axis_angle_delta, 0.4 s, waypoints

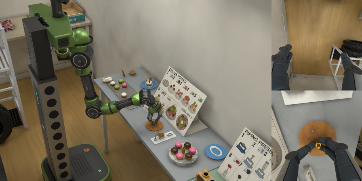R 455 -431 32, 0 0 -100, -100 1 0, 4, tips 0 -10 145, 12 12 147, -12 10 147. L 181 759 57, 0 0 -100, -100 0 0, 126, tips 0 75 145, 12 -74 147, -12 -74 147. Base. Camera -483 -1918 1444, 39 73 -55, 88 -48 -1

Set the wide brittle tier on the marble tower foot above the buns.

right position: 0.5 -0.1 7.0; rotation: 0.13 -0.09 0.99 1.6; gripper: 0.0; thumb: 0.0 0.6 -0.2; index: 0.0 -0.7 -0.3; middle: 0.0 -0.4 -0.2
left position: 0.0 0.0 0.0; rotation: 0.67 -0.74 0.02 0.1
base: 0.0 0.0 0.0
